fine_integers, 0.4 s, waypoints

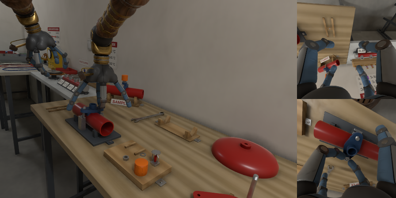R 571 42 974, 0 0 -100, 38 93 0, 17, tips 0 -17 162, 120 0 175, 0 19 164, -123 0 174. L 500 405 1087, 39 15 -91, -70 69 -19, 110, tips 0 65 179, 64 0 179, 0 -65 179, -65 0 178. Base. Camera 199 -593 1238, 69 67 -29, 71 -69 9
57096,4245,97440,6068,30798,-47,1658,0,-1703,16233,12027,-29,17549,28,1915,16356,-12289,-13,17363,49964,40542,108656,-10964,24766,-318,10963,0,6465,17876,6439,23,17856,-3,-6458,17857,-6458,32,17847,0,0,0

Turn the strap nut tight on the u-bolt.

57128,4432,97498,-6829,30639,-31,2323,0,-2103,16233,13657,-29,16592,10,2233,16352,-13952,-13,16315,49943,40536,108673,-10962,24767,-314,11017,0,6442,17875,6454,23,17856,-3,-6493,17861,-6494,32,17851,-14,-2,-2
